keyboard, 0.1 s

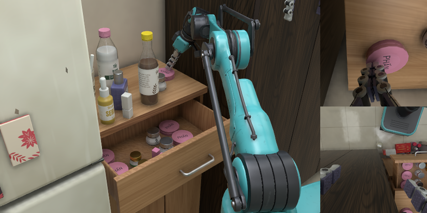R 443 340 1039, 0 100 0, -92 0 -39, 116. L 30 618 1285, -42 87 25, -52 0 -86, 0. Camera 1576, -1 54 84, 100 2 0

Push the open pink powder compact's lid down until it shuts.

-
